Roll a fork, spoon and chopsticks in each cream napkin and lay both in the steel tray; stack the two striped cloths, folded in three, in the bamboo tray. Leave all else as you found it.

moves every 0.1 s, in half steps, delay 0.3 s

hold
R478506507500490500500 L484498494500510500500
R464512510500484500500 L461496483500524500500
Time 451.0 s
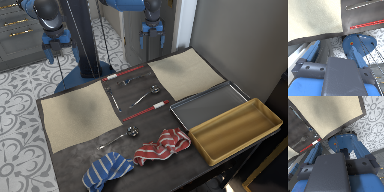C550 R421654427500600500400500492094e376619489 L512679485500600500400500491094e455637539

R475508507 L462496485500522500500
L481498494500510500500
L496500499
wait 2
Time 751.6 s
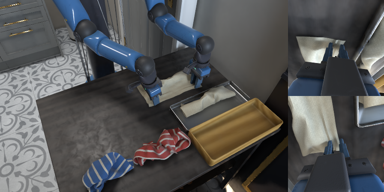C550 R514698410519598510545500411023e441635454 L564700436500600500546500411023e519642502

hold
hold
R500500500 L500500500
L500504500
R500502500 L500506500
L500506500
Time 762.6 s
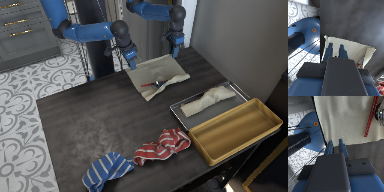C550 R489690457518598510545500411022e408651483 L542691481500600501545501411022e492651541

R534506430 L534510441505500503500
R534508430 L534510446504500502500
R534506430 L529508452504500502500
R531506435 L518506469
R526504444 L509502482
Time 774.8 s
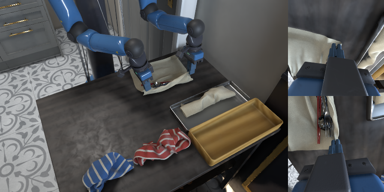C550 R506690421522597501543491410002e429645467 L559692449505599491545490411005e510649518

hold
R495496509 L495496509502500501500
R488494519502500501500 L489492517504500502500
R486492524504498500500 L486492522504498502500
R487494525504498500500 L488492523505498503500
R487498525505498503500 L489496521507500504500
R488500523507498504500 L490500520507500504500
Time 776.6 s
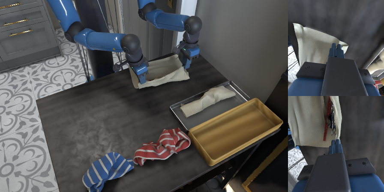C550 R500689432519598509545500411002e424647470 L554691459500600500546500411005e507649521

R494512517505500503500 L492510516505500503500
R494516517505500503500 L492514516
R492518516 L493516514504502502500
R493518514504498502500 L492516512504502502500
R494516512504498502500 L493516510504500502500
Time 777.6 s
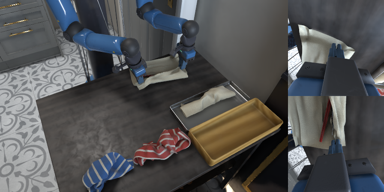C550 R498696438516598515547507412002e422648473 L551697465497600506545507411005e505650525

hold
R499502502502500501516 L499502502500500500513
R498506504 L499506502
L499504502500498500500
hold
hold
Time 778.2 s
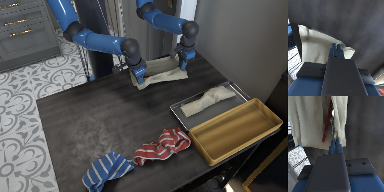C550 R498696439515598516547507412002e422648473 L551698465497600507545507411005e505650525

R499498502 L499500502
R495496504 L498498508
R493492510499500502503 L497494514498500499500
R495480513496502498500 L497484514496500498500
R497470514493502496503 L499472511493500496504
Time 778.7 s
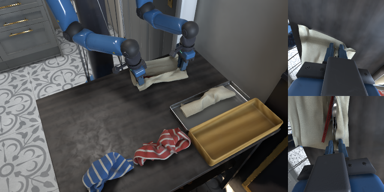C550 R497697439515597516547507412018e421648473 L551698466497600507546507411018e505650525

R498464513493502496500 L499468511491500495500
R500466513493502496500 L500470509493500496500
R500480509 L502482505
R499494502498500499500
L500500500
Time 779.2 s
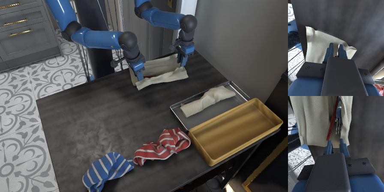C550 R496691443517598512546503411024e419649475 L550693469499600502546502411022e502651529

hold
hold
hold
R501506507499514506500
R503516513496526512497
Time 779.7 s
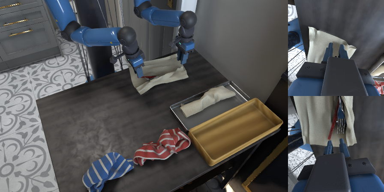C550 R496688444518598510545500411024e418649476 L550691470500600500546500411022e501651530

R503518515495530513500
R503518517498532513500
R501518516498532513500
R501518516495530513500
R501518516496528512500
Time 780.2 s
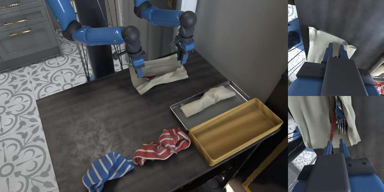C550 R497692446511599505528501404024e419649477 L550691470500600500546500411022e501651530

R500518513497526510500
R500516509498518508500
R500516504500510504500
R501514503
R499512502
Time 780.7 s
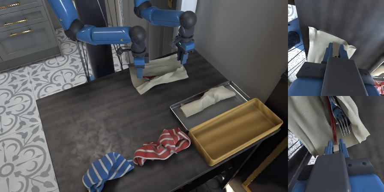C550 R497697450501600500501500400021e422648478 L550691470500600500546500411022e501651530

R500508500
R500504500
hold
hold
R500500500500500500495
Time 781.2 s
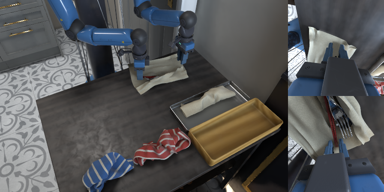C550 R497700451500600500498500400021e422648478 L550691470500600500546500411022e501651530

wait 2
R500500500500500500495
R500500500500500500495
R500500500500500500496
R500500500500500500497
hold
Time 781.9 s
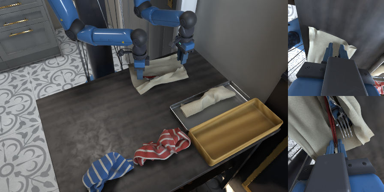C550 R497700451500600500498500400014e422648478 L550691470500600500546500411022e501651530

hold
R499498502500500500497
hold
hold
R500500500
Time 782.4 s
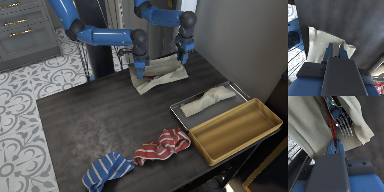C550 R497700451500600500498500400009e422648478 L550691470500600500546500411022e501651530

hold
hold
hold
hold
R500498496500490500500
R500498491500480500500
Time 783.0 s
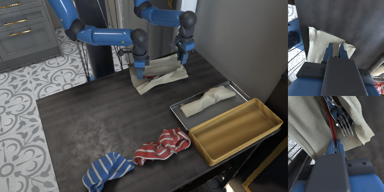C550 R497700451500600500498500400009e422648478 L550691470500600500546500411022e501651530

R501498489500476500500
R501498489500476500500
R501498489500478500500
R501500489500478500500
R503500490498478499500
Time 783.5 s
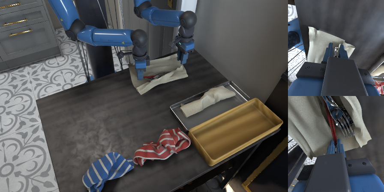C550 R497700449500600500513500401009e423648478 L550691470500600500546500411022e501651530

R502498492498482499500
R503498495500488500500
R502500496501494498500
hold
R499500502500498500500
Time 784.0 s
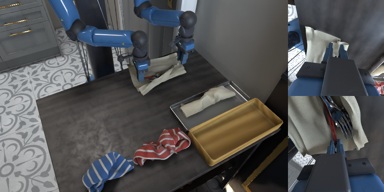C550 R497700446500600500531500405009e424648477 L550691470500600500546500411022e501651530

hold
R500498500
hold
hold
hold
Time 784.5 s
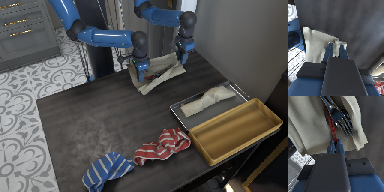C550 R498700446500600500533500406009e424648477 L550691470500600500546500411022e501651530

R500500500500500500508
R500502500
hold
hold
hold
R500498500
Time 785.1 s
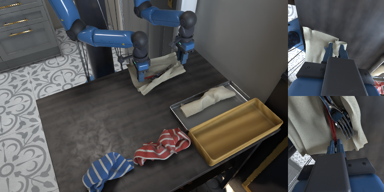C550 R498700446500600500533500406009e424648476 L550691470500600500546500411022e501651530

R496488498 L495504504
R491478495 L488508510498500499500
R488474496 L486510511
R490476493501500498503 L487510512500502500503
R497482479506496496500 L487512512
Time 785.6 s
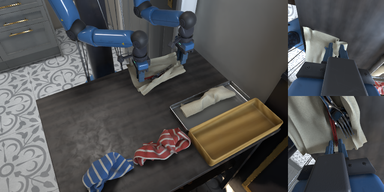C550 R497699446500600500533500406017e424648476 L550691470500600500546500411022e501651530

R507490465513490496504 L488512510
R513492457516488495500 L493510505
R513492457516488495500 L499510502500500500503
R512492459514488494500 L500510500
R510492463514488494500 L500508500
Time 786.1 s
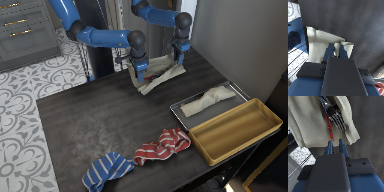C550 R497694440503600507538505408021e425647474 L546695473500600500545500411025e498651534

R506494476509492496500
L500500500
hold
hold
hold
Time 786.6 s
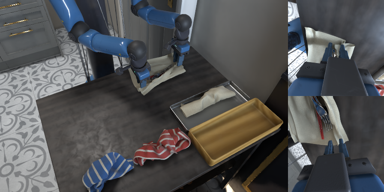C550 R499692431506598519547514413021e431644465 L546697473500600500545500411025e497651535

hold
R505512496499500502500 L498506499
R509524491498500504500 L499514497
R512526490498500504500 L499516497
R511524492498500504500 L499512497
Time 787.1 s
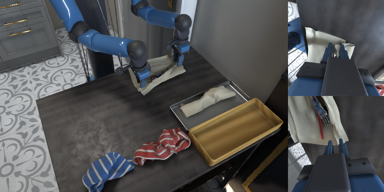C550 R499692431506598518547513413021e430644466 L546697473500600500545500411025e497651535

R507516495 L500508500
R504508497 L500504500
hold
hold
hold
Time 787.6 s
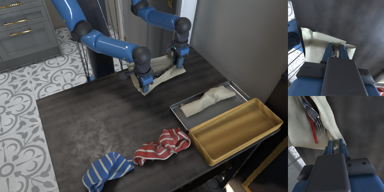C550 R502698429503598517546514412021e434642464 L546700473500600500545500411025e497651535

R500500500
R500502500
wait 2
R500500500
R500502500
R502502496
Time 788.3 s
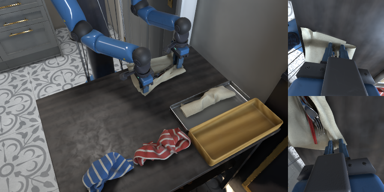C550 R502699429503598517546514412021e434642464 L546700473500600500545500411025e497651535

R505500489
R508500484
R508500484
R508500484
R508500484
R508500484
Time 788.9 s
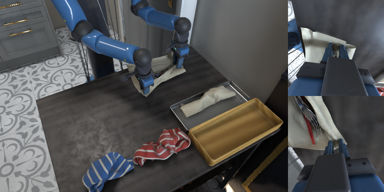C550 R503699427503598517546514412021e435641462 L546700473500600500545500411025e497651535

R506502483
R505502487
R503500495
hold
hold
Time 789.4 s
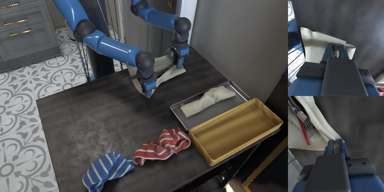C550 R505700422503598517546514412021e439638459 L546700473500600500545500411025e497651535

R501496498485502495500 L500500500500500500497
R502494496474504489500
R500496500482502491500 L499500502498500499497
L499500502498500499497
L500500500500500500497
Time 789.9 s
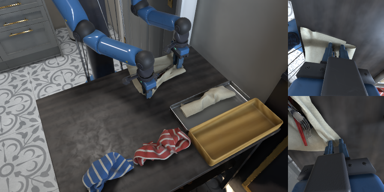C550 R506699421506599510546506411021e438639460 L546700472500600500545500411025e497651535

R501500498500500500500 L501500498502500501497
L501500498500500500497
L500500500500500500497
L499500502500500500497
L499500502500500500497
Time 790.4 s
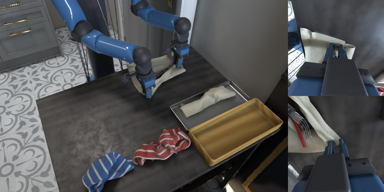C550 R506699421509599505545500411021e434642463 L546700473500600500545500411018e497651535

L500500500500500500497
hold
hold
R500502500
hold
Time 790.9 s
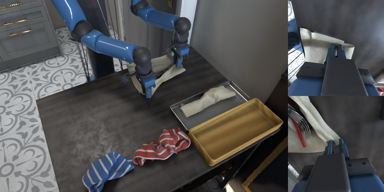C550 R506699421509599505545500411021e434642463 L546700473500600499545499411012e497651535

R500502500
R500502500500500500497
R500502500
R500502500
R500502500
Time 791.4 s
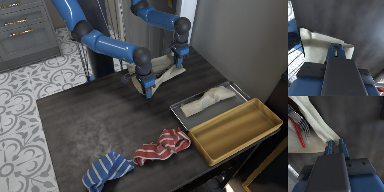C550 R506700421509599505545500411021e434642463 L546700473500600500545499411012e497651535

R500502500
R500502500500500500497
hold
R500502500500500500497
hold
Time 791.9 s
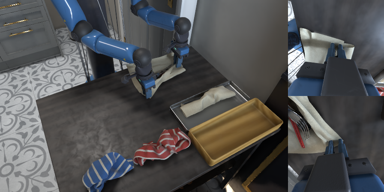C550 R506700421509599505545500411015e434642463 L546700473500600500545499411012e497651535

R500502500500500500497
hold
R500504500500500500503
R500504500500500500495
hold
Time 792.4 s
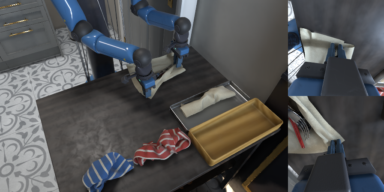C550 R506700421509599505545500411008e435642463 L546700473500600500545499411012e497651535

hold
R499502502500500500497
hold
R500504500500500500509
hold
R499502502500500500497
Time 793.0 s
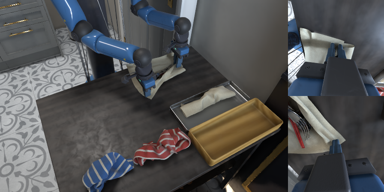C550 R506700421509599505545500411000e435642463 L546700473500600500545499411012e497651535

hold
R500504500
hold
R500504500500500500506
R500502500
hold
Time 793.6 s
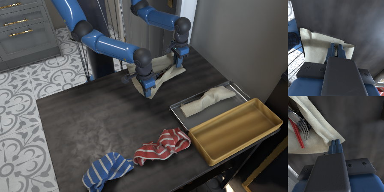C550 R506700421509600505545500411000e435642463 L546700473500600500545499411012e497651535

hold
hold
R499504502500500500497
hold
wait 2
R500502500500500500507
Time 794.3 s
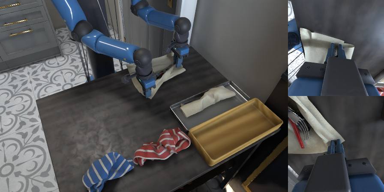C550 R506700421509600505545500411008e435642463 L546700473500600500545499411012e497651535

hold
hold
hold
R498504499
hold
hold
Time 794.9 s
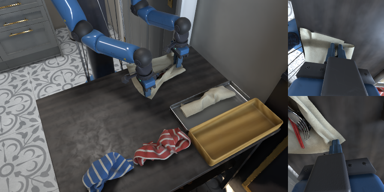C550 R506700421509600505545500411002e435642463 L546700473500600500545499411012e497651535

R500502500
hold
R500504500
hold
hold
hold
hold
hold
R498502499
hold
hold
R499504502
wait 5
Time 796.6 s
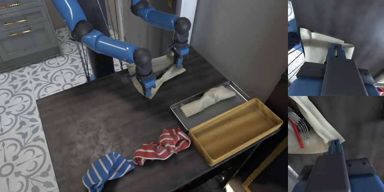C550 R506700421509600504545500411004e435642463 L546700473500600500545499411012e497651535

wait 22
R500502500501500498497
hold
R500504500
hold
hold
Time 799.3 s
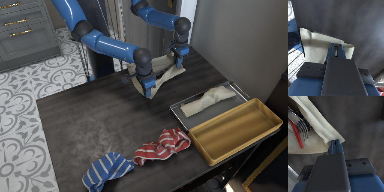C550 R506700421509599505545500411004e435642463 L546700473500600500545499411012e497651535

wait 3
L500500500500500500497
hold
hold
L500500500500500500497
hold
L500500500500500500497
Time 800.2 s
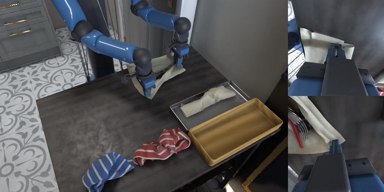C550 R506700421509599505545500411000e434642463 L546700473500600499545499411008e497651535

hold
hold
L500500500500500500507
hold
hold
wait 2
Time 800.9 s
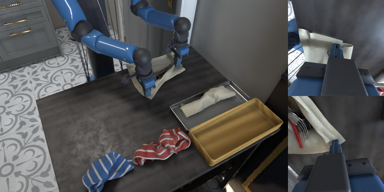C550 R506700421509599505545500411000e434642463 L546700473500600499545499411002e497651535

L501500498
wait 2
L500500500
R499504502499500502512 L501498498
R500498500498500504500 L504480493
R501490498497500505515 L511462483500498500500
R504484497497500505500 L518454469498498499500
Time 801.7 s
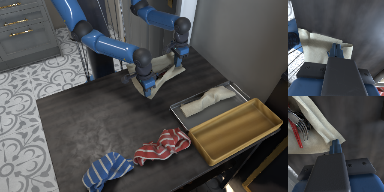C550 R506700421509599505545500411000e434642463 L546700473500600499545499411002e497651535

R505484498497500505519 L524458458496500498500
R505486498496500507500 L528468449496500498500
R505486498496500507503 L532480442496500498500
R507486499497500505500 L530496446
R505490498498500504500 L524508452
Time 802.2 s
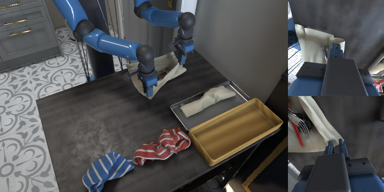C550 R507697421504600502545500411019e437641463 L551690465501600498546497411002e502651529

R503494499 L522516457500500500500
R500496500501500503500 L520520461502500501500
R500496500 L518524464502500501500
L516526468502500501500
L515528471502500501500
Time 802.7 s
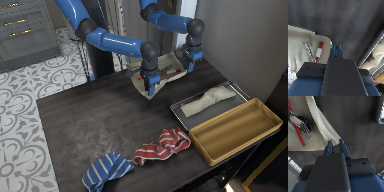C550 R508695420500600500545500411022e440639462 L558691451501600497546497411002e510648517

L513524475502500501500
L508516484502500501500
L505508491
L502504496
hold
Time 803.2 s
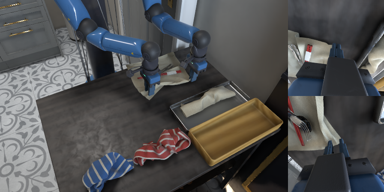C550 R508694420499600500545501411022e440639462 L562698444500600500546500411002e516645509

hold
R499506502498488499500
R497514501498474499500
R497516501500470500500
R497514501500470500500
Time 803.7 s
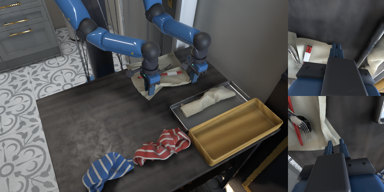C550 R508694420500600500545501411022e440639462 L562699442500600500546500411002e516645508

R497514501500472500500
R495512502500476500500
R497508501500484500500
R500504500498490499500
R500502500
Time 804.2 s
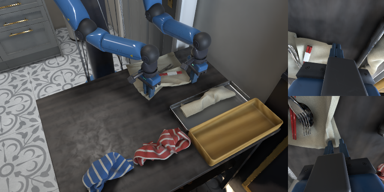C550 R507699420500600500569500427022e440639462 L562699442500600500546500411002e516645508

hold
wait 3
R499502502
hold
R500502500
R500502500
